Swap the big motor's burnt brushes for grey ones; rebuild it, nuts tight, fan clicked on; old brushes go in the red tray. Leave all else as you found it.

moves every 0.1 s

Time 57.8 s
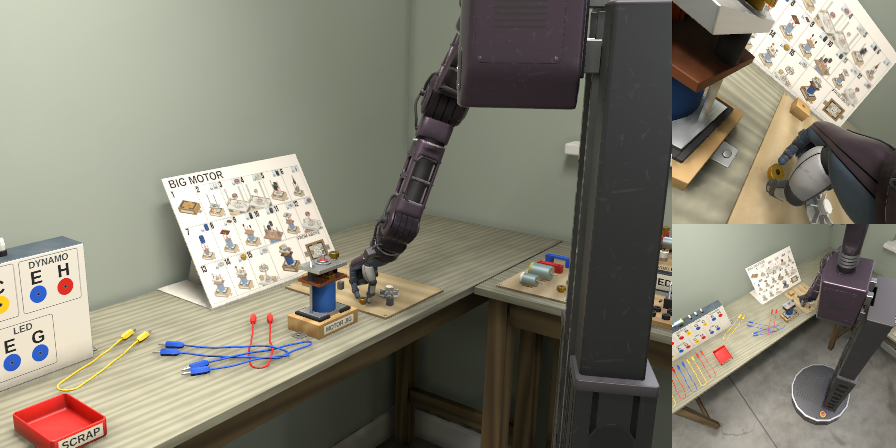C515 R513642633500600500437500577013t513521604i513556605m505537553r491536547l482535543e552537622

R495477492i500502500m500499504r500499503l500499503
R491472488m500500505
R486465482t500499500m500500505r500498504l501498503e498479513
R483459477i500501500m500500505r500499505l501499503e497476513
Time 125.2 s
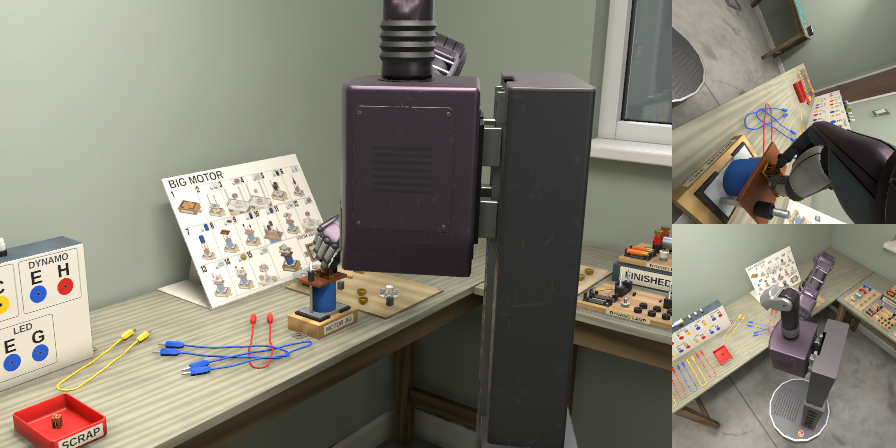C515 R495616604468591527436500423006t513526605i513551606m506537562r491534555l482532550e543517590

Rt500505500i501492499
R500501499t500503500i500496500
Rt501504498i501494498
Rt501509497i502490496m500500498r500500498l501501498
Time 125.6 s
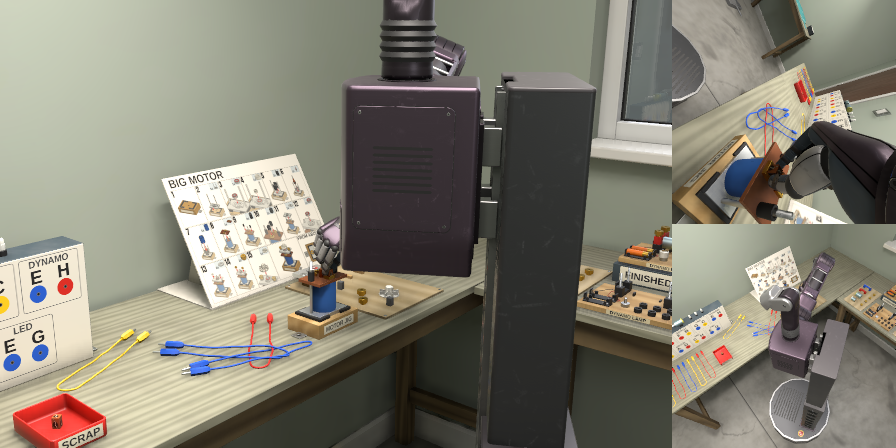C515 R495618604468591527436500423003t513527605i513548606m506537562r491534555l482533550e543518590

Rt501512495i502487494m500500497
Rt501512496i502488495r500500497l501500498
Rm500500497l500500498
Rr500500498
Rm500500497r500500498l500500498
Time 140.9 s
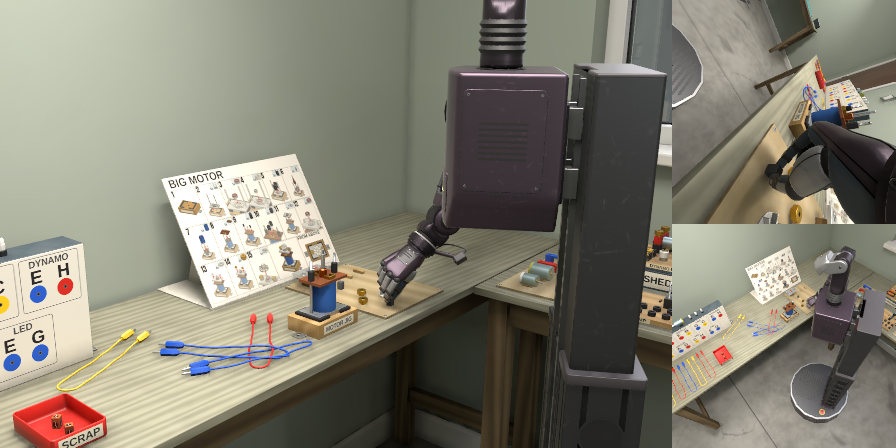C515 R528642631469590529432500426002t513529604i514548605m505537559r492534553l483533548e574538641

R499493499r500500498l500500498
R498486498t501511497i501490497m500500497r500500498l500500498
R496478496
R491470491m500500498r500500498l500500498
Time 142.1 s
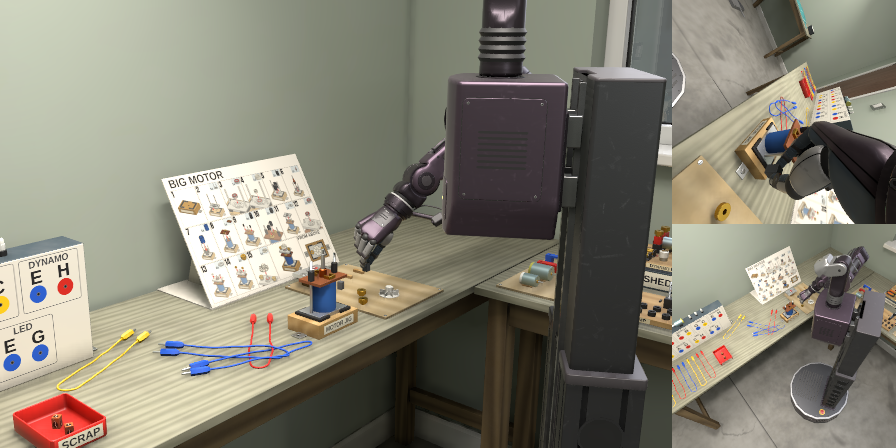C515 R513618618468591528434500425002t513529604i514549605m506538553r492535547l482535543e591535636

R463478469501499501500e482516506
R461481468e462505512
R465486473500499500500e458497513
R473492479e465498510
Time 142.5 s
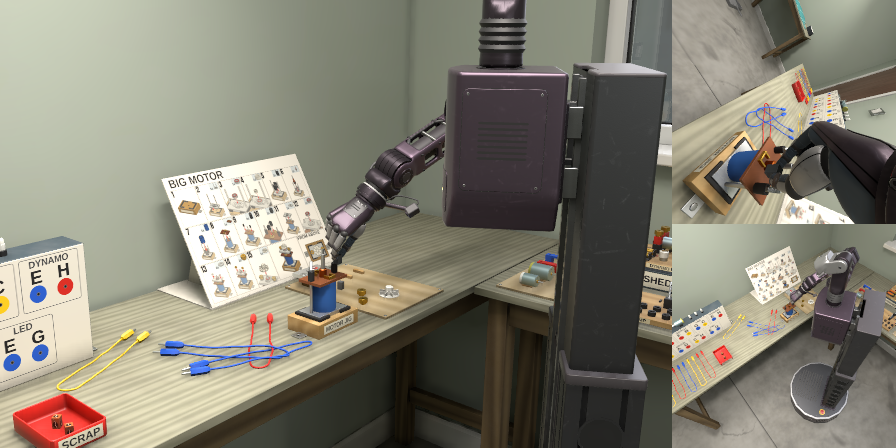C515 R498611607468591528435500424002t513529604i514549605m506538553r491535547l482535543e580539640

R483495485
R493498492
hold
R500500499
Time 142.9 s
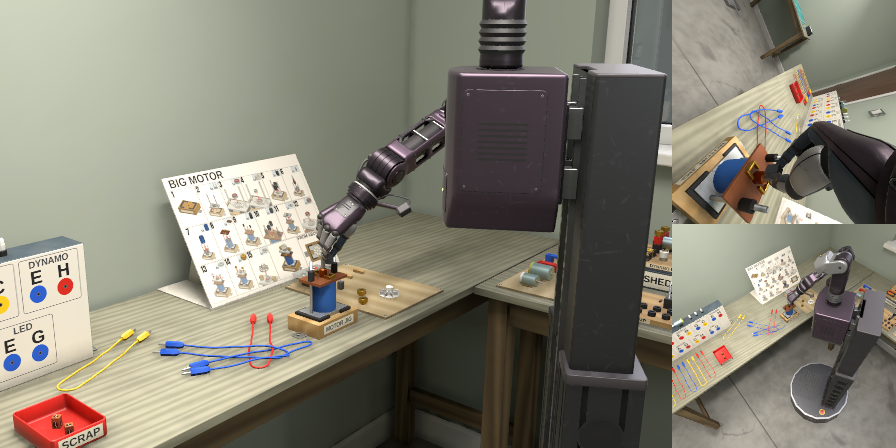C515 R495610604468591528435500424002t513529604i514549605m506538553r491535547l482535543e573538641

hold
hold
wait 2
R500501498
hold
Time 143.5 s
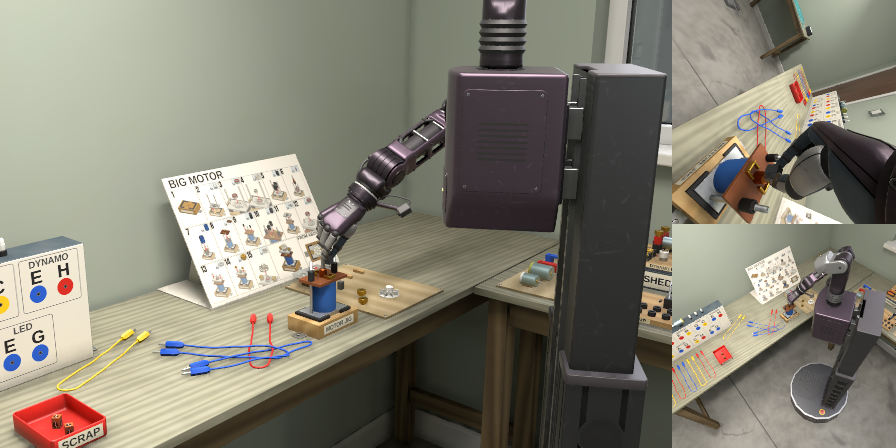C515 R495610604468591527435500424002t513529604i514549605m506538553r491535547l482535543e573538641

hold
Rt502511496r500501500
hold
Rt503513496i502488495
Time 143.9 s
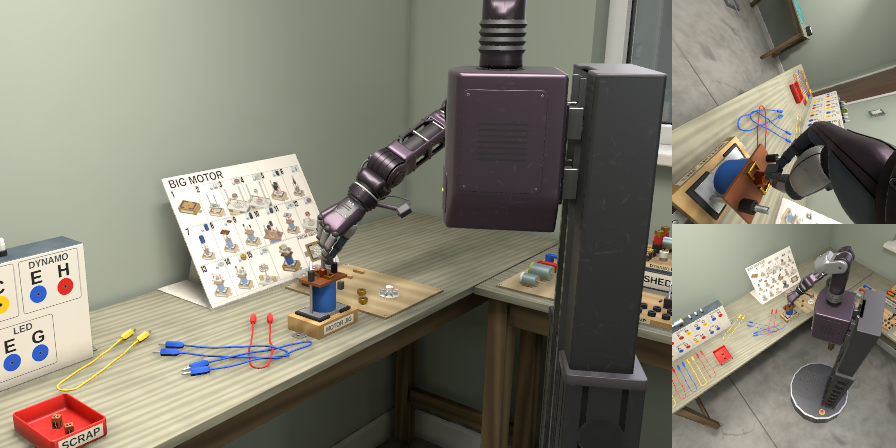C515 R495610604468591527435500424002t513529604i514549605m506538553r491536547l482535543e573538641

R499502498502501498500t503519492i503481491
R499504498505503497500t503520492i504480491
R499505497507503495500t503521492
R499506497508501494500
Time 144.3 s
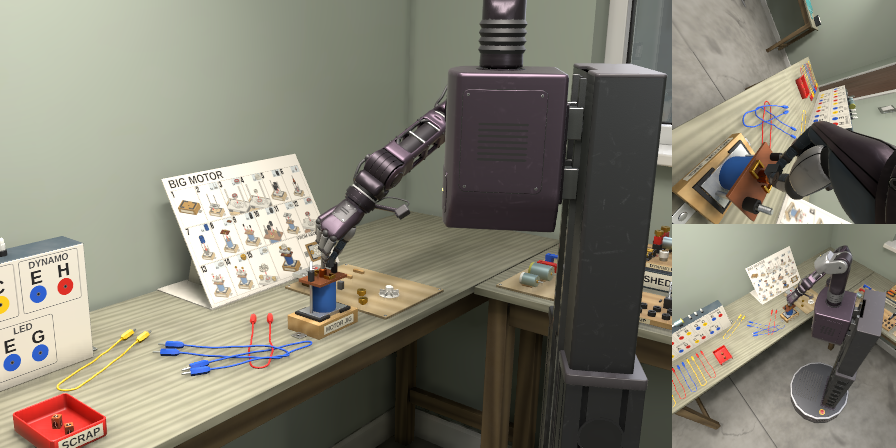C515 R496612604473590535433509426002t513529604i513548605m506538553r491536547l482535543e569538642

R498507497509500493500
R498507497509500493500
R498506498507500495500
R498505498504500496500
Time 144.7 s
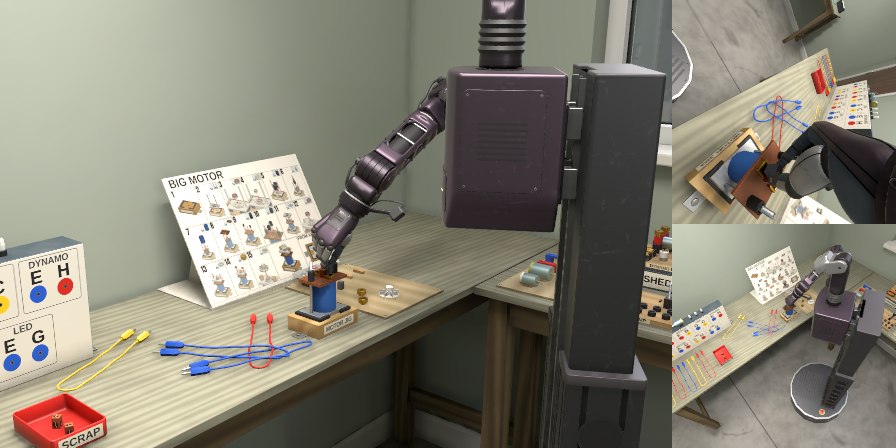C515 R495615603481588544435522427001t514530604i513548605m506538553r491536547l482535543e560538643

R499504499502500498500
R499503499
R499502499
R499502498
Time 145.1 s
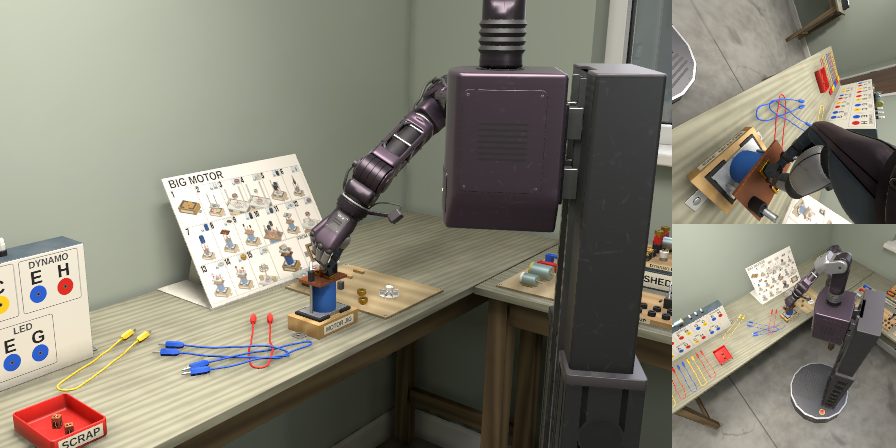C515 R495616603482587545435524428001t514530604i513548605m506538553r491536547l482535543e557539643

R498502497
R498502497e499504499
R499502498498500501500
R501502500496500503500
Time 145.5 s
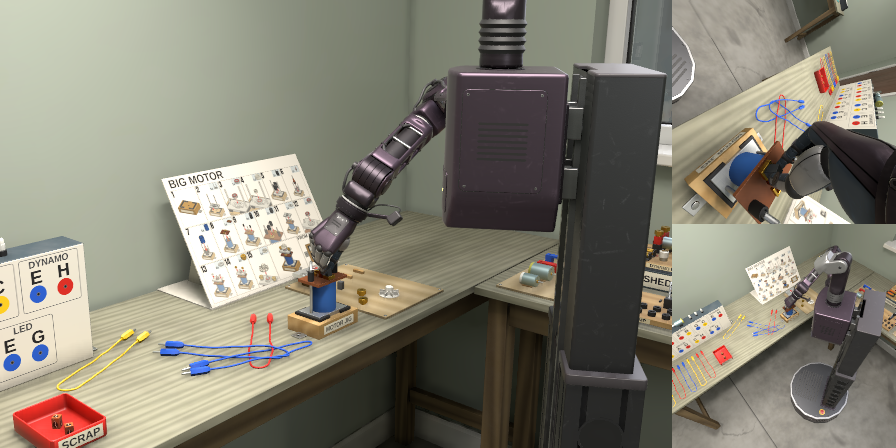C515 R494617603481588543435522427002t513529604i513548605m506538553r491536547l482535543e557540642

R501502501493500507500
R502502502490500509500
R503503502489500509500
R503503502490500508500
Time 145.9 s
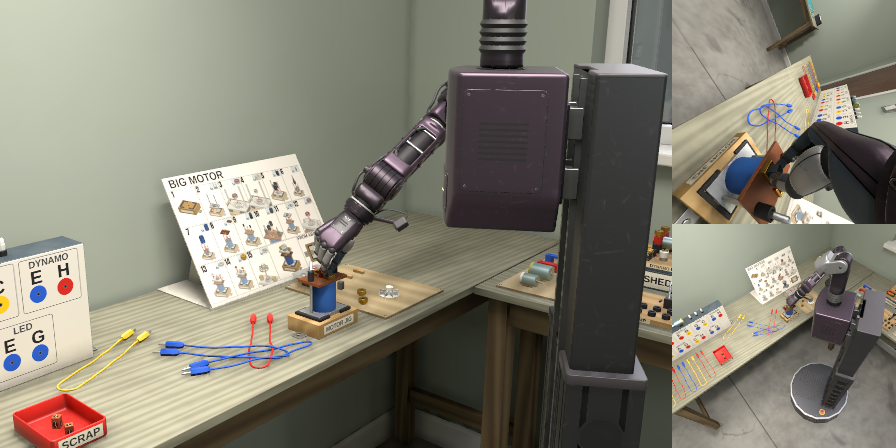C515 R495618604470590532433504426002t513529604i513548605m506538553r491536547l482535543e564539642

hold
hold
R500502500499500500500
hold
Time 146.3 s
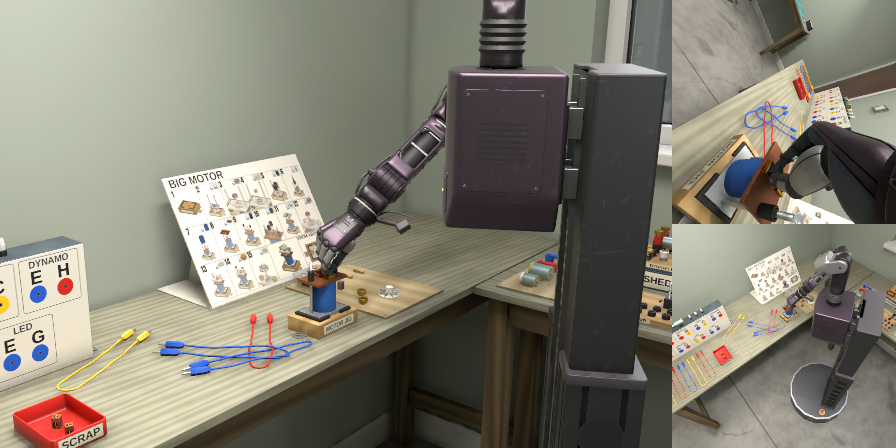C515 R495618604468590528433499425002t513529604i513548605m506538553r491536547l482535543e567539642

hold
hold
R500503499
hold
R500502500
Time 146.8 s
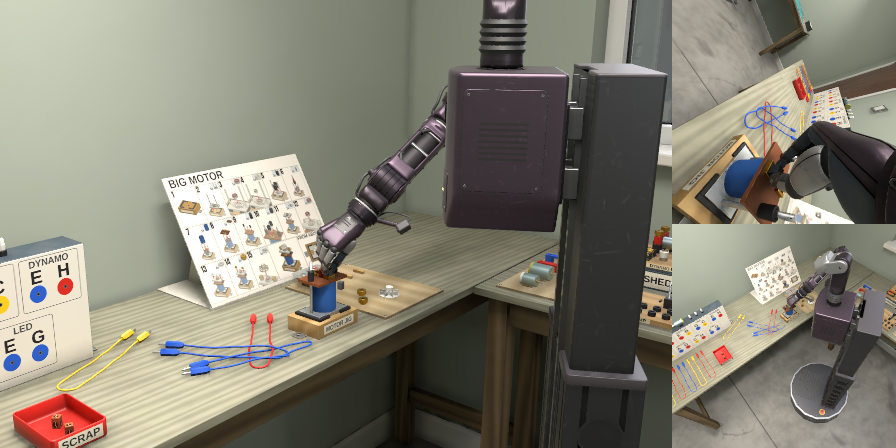C515 R495618604468590528433499425002t512529604i513548605m506538553r491536547l482535543e567539642

R500501500t502516494i503485494
R500500500t501505498i501495498
R500499500t500499500i500501500
R500499499t500497500i499503500
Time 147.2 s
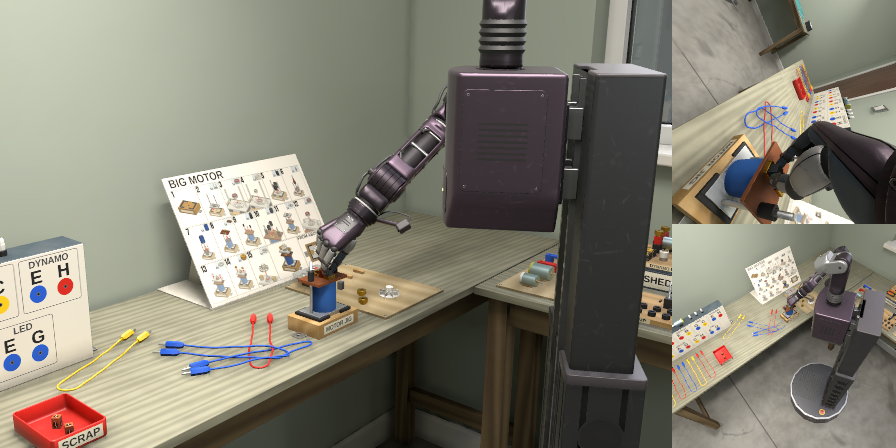C515 R495618604468590528433499426003t513528604i513550605m506538553r491536547l482535543e567539642

R500498499t500495500i499504500
R500494499t500494500i499506500m500498503r500498502l500500502
R500489499m500499503r500499503l500499503
R500484499t500498500i500503500m500500505r500498506l501498505
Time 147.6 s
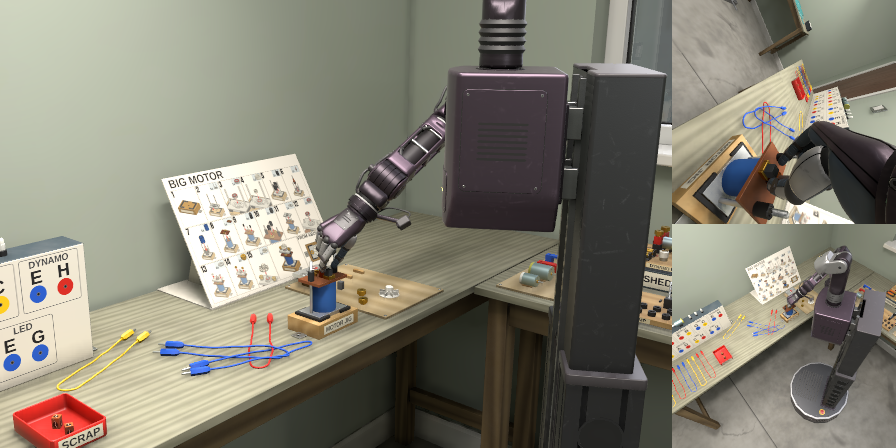C515 R495615604468590528433500426011t512522604i512555605m506537555r491535549l482534545e569539642

R501483501m500500503l500499503
R502484503m500498504r500500503l500500502
R502487505m500499504r500500502l500500501
Rr500500502l501499502
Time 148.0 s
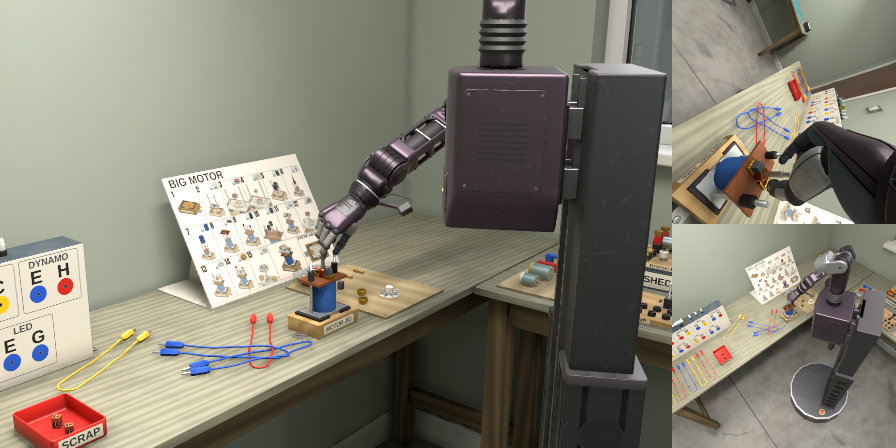C515 R496609605468590528433499426012t512522604i513557605m506535560r492534554l482533548e574537641

R500498500
Rm500501501
Rm500501501
hold
R500495501
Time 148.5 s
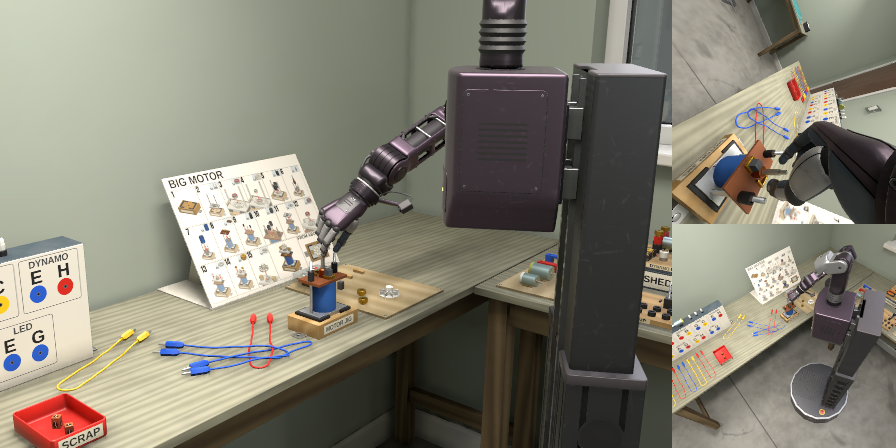C515 R496608606468590528433500426013t512522604i513557605m506537562r492534555l482532550e575537641

R501487505
R502483516
R503484530
R504491542500500499500
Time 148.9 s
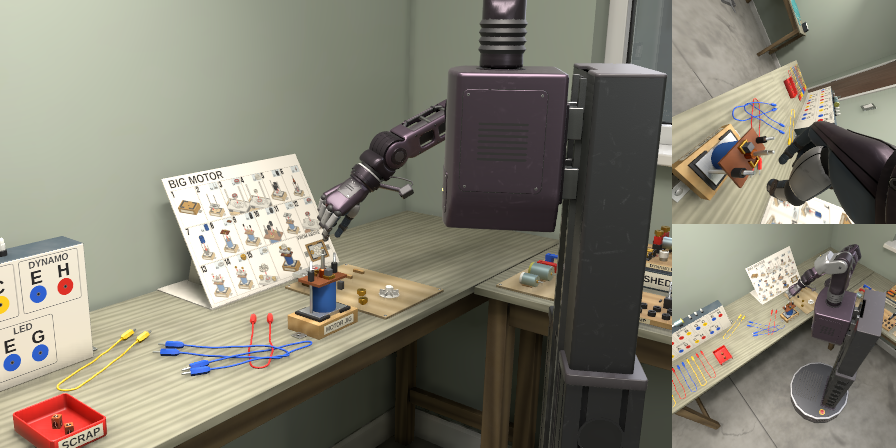C515 R497602615468590528433500426013t512522604i513557605m506537562r492534555l482532550e581534640

R505499548
R504508551498498497500e505500499
R504514551495496493500e495509503
R503520548491494489500e480512506
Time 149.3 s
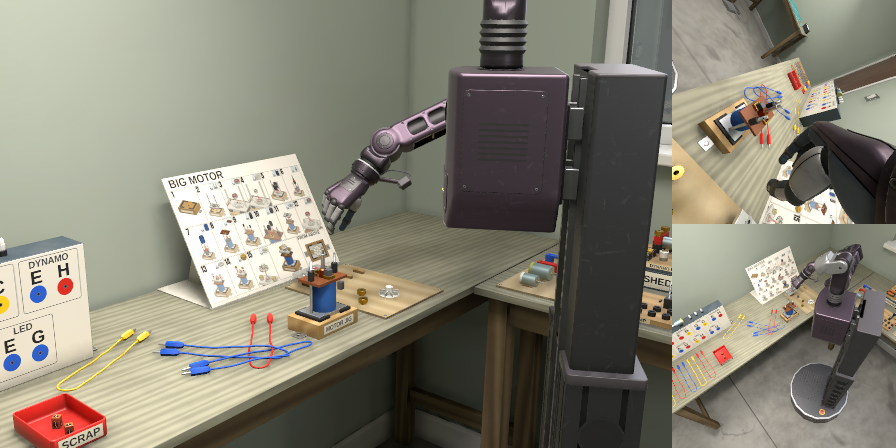C515 R500606636474594523436501423013t512522604i513557605m506537562r492534555l482532550e583533639

R502526544489493487500e465511508
R501532539489492486500
R500537535490492485500
R500540528492494487500
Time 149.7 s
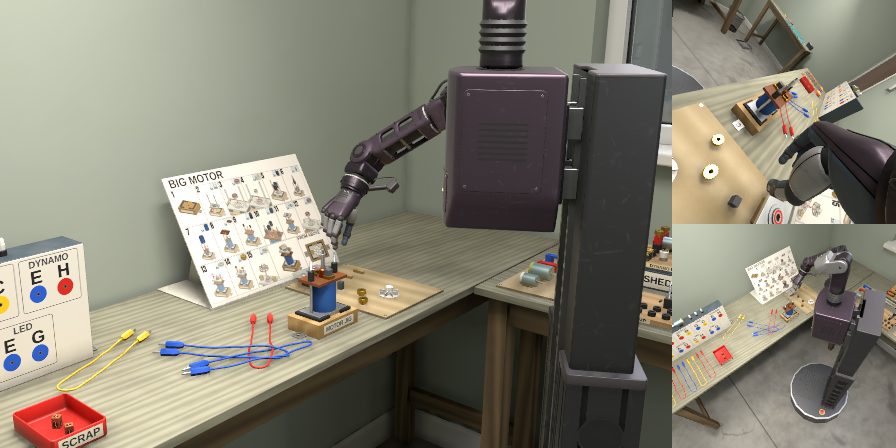C515 R501620652492600505445499417013t512522604i513557605m506537562r492534555l482532550e565539642

R500541521495496490500
R500537512497497493500
R500529505
R501518501
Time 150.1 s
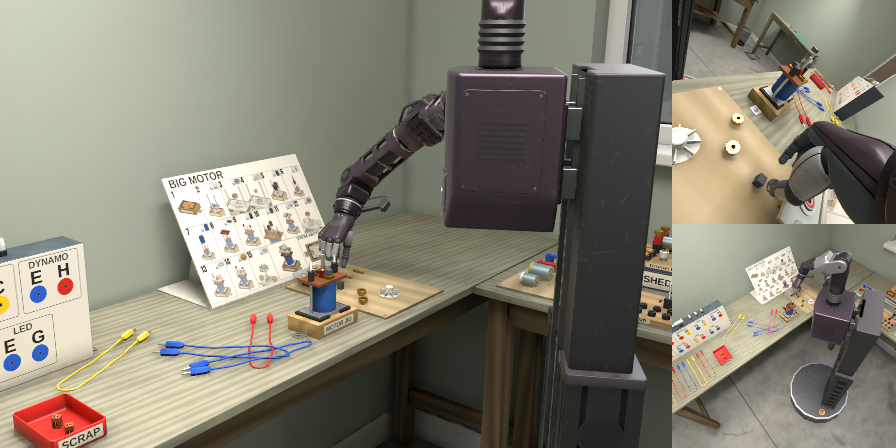C515 R501633656500600500448499415013t512522604i513557605m506537562r492534555l482532550e548549640

hold
R501501499
hold
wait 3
R501498500
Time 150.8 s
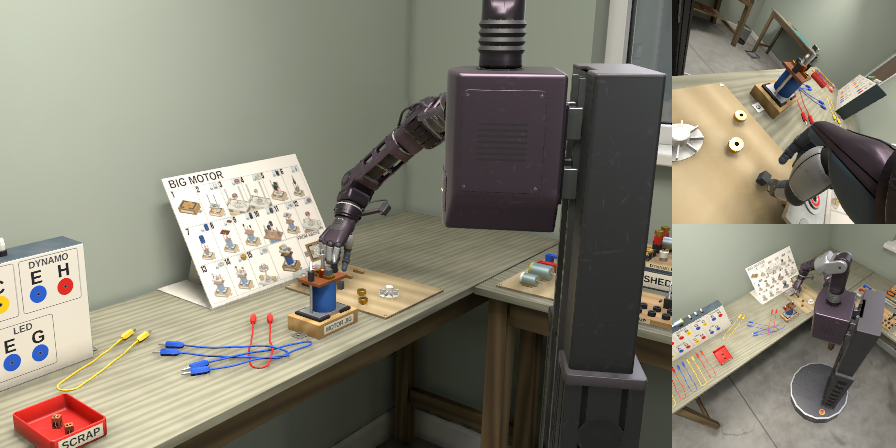C515 R501635656500600500448500415013t512522604i513557605m506537562r492534555l482532550e547550640

hold
hold
hold
R500505498500502500500
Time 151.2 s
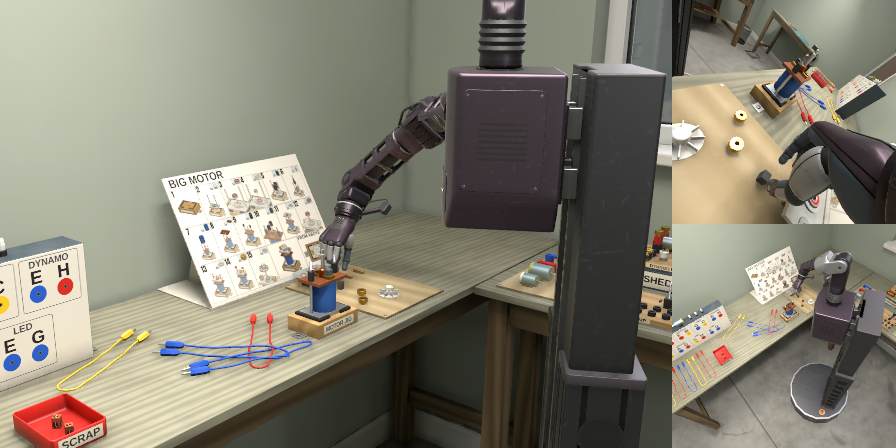C515 R502635656500600500448500415013t512522604i513557605m506537562r492534555l482532550e547550640

R500511497500504500500e500512498
R499513498
R500512499t500504500i500496500
R500509499
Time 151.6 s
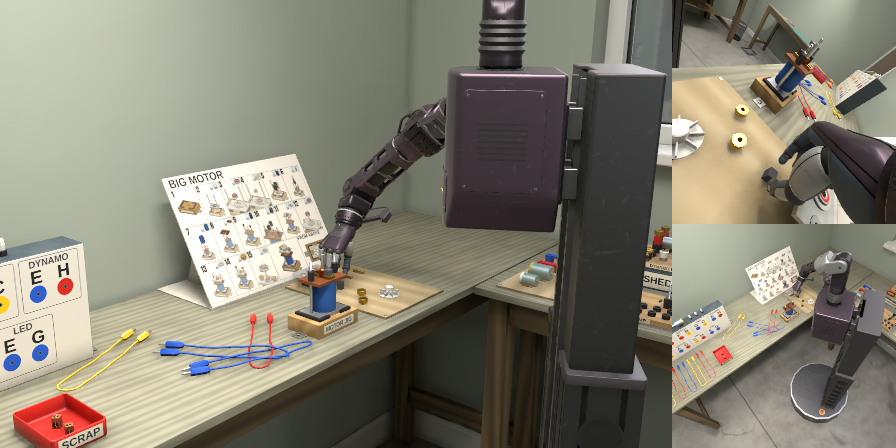C515 R501640656500600500445500417011t512523604i513556605m506537562r492534555l482532550e546555639

R500507498t500504500i500495500
Rt500504500i500495500
Ri500495500
Rt500504500i501495500
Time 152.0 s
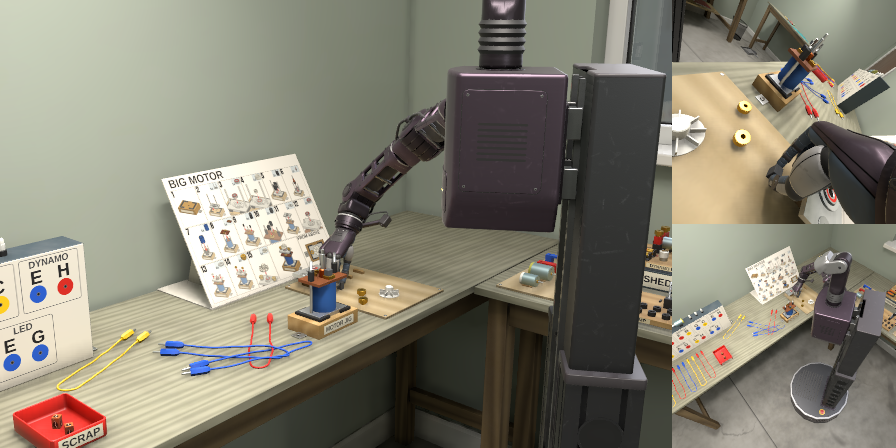C515 R501642656500600500445500417004t512527604i513551606m506537562r492534555l482532550e545556638

Rt500501499i500498499
Rt501506498i501494498m500500499r500500499
Rt501510497i502490496m500500497r500500497l500500498
Rt501512497i502489496l501500498
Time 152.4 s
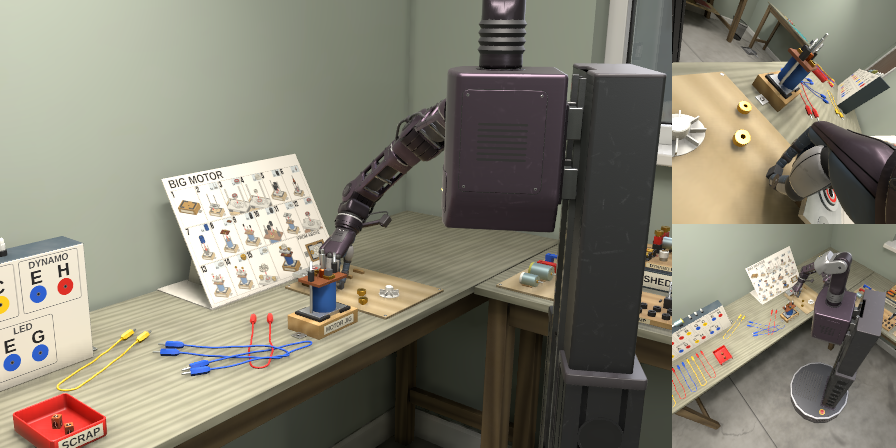C515 R501642656500600500445500417002t513528604i513548605m506537561r492534554l482532549e545556638

R500497499i502489496m500500497l501500498
R501493499t501511496m500500497r500500498l501500498
R500487497r500500498e511494504
R500481496500501500500m500500497r500500498l500500498e517489505
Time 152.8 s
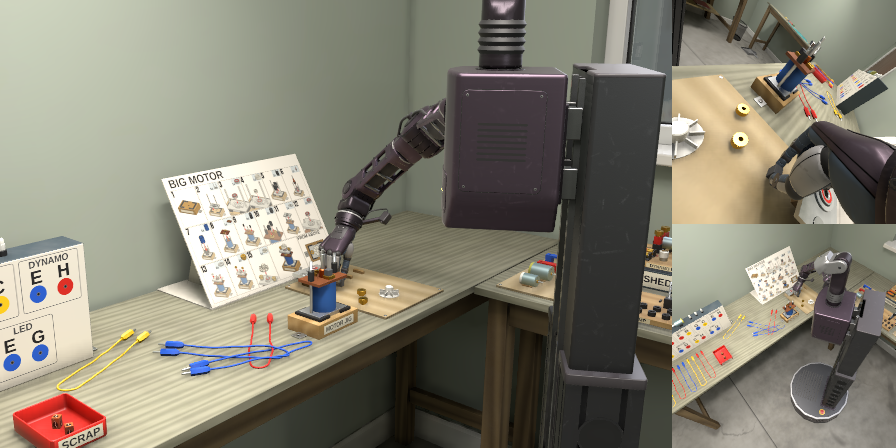C515 R501640656500600500445500417002t513529604i514548605m506537557r492534552l483532547e547555639

R499474490e520483507
R496467481500501500500m500500498r500500498l500500498e522476508
R493464471500502500500m500500498r500500498l500501498e524475507
R491466463500503500500
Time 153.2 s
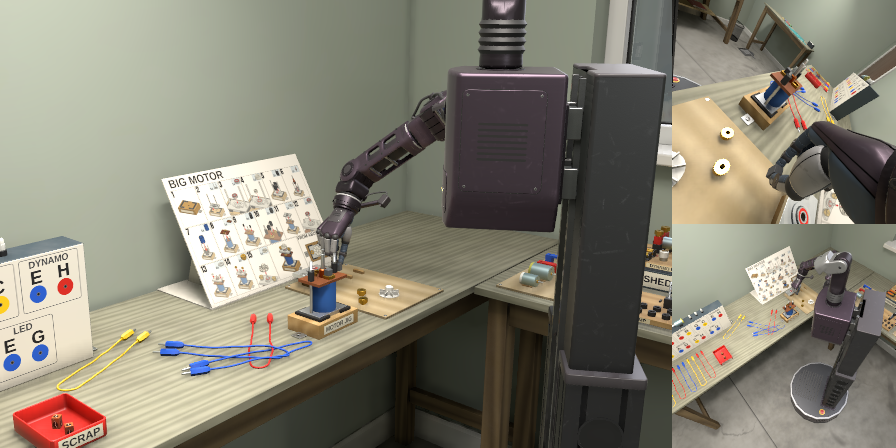C515 R500627649500600501443501418002t513529604i514548605m506537554r492533549l482533544e557545642

R490470458499503500500
R489474454499503500500t502511497m500501499r500501499l500501499
R488477452499504500500
R488480452499504500500
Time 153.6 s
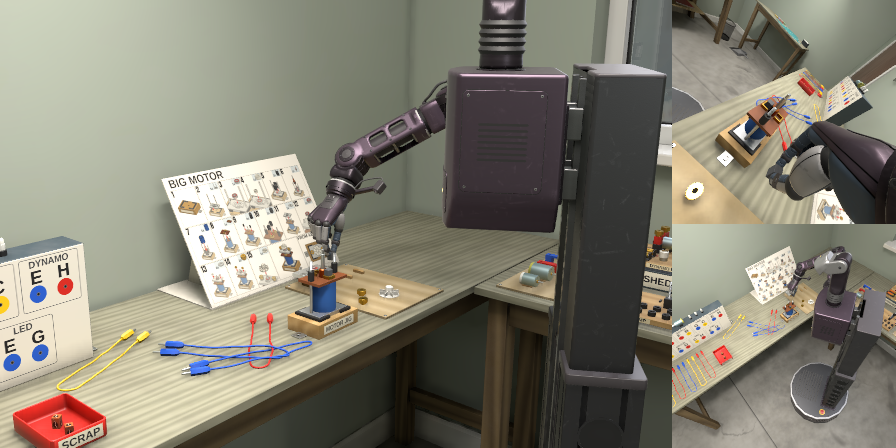C515 R495616631500600501439500421002t513529604i514548605m506538553r492534548l482534543e564540642

R488483453499504500500
R489486455500503500500r499501499l500501500
R491490462500503500500
R493494471
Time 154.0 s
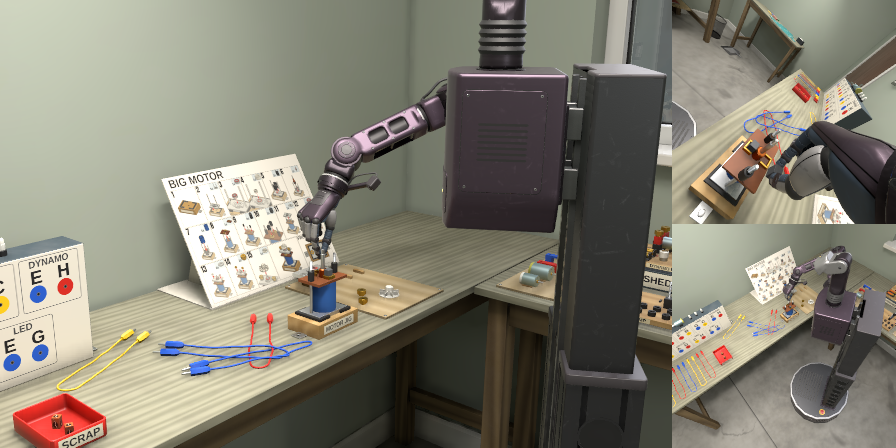C515 R491611615500600501436501423002t513529604i514548605m506538553r491535547l482535543e563539642

R495497481
R498499491499501500500
hold
hold
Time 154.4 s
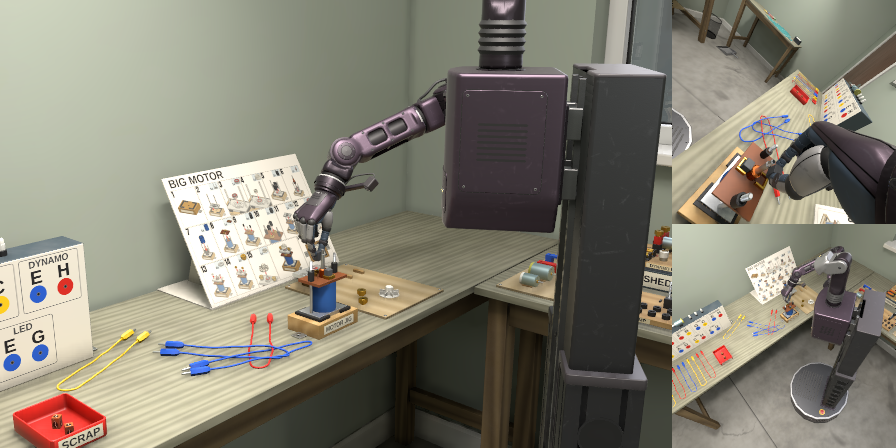C515 R489610609500600500434500425002t513529604i514548605m506538553r491535547l482535543e562540642

hold
hold
R500500499
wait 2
R498502499502505497500t503517493i503484493r500501500
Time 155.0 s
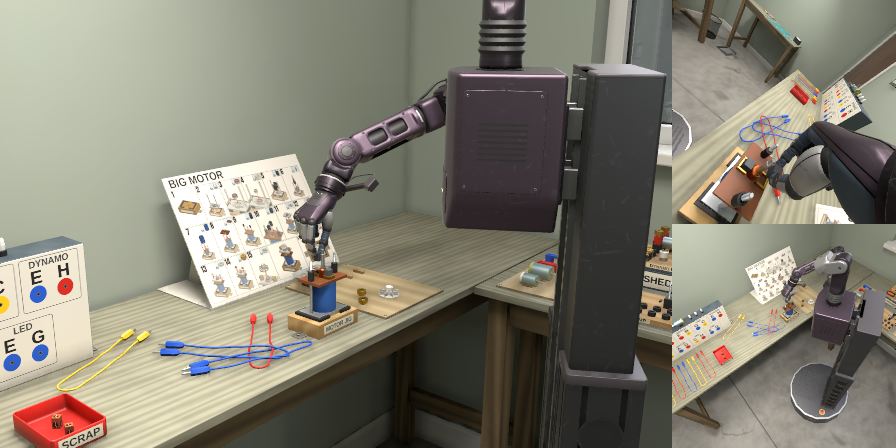C515 R489610609500600500434500425002t513529604i514548605m506538553r491535547l482535543e562540642

R497504499505509495500t503521492i503480491
R497506498507507493500t503521491i501479490
R498507498509503493500t505520492i499479490
R498507497509500493500
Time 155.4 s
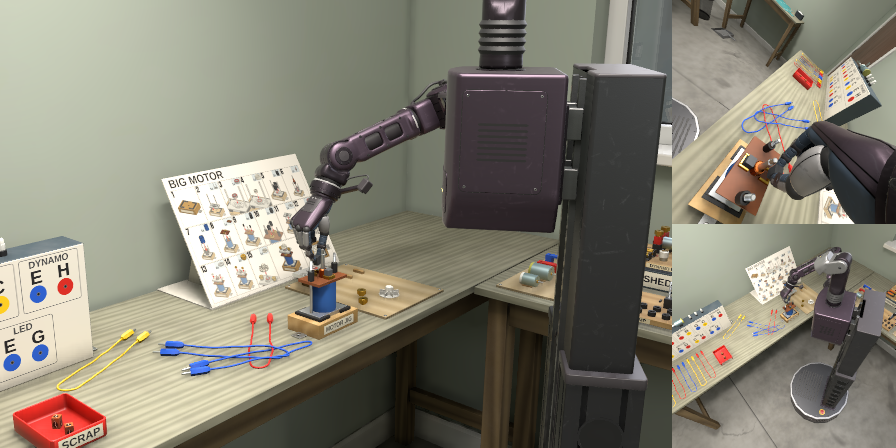C515 R489613609510599510429514431001t512530604i513548605m506538553r491536547l482535543e558541642

R498506497508500493500
R499505497506500495500
R500505497505500497500
R500504498503500498500
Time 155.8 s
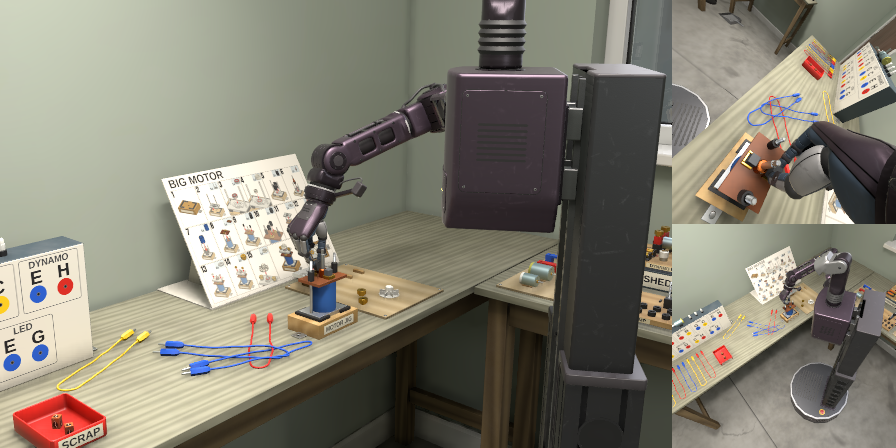C515 R488615609516597518430524433002t515529604i513548605m506538553r491536547l482535543e553543642

R500503498
R500502498
R499502498
R499501497
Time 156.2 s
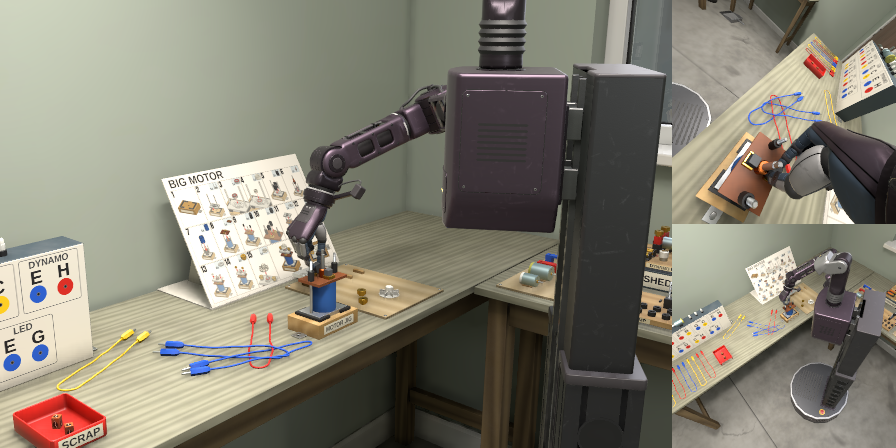C515 R488616608517597518430525433002t515529604i513548605m506538553r491536547l482535543e552544642

R499502497
R500502498497500502500
R501502500495500504500t501521491i504480491
R502502501492500507500
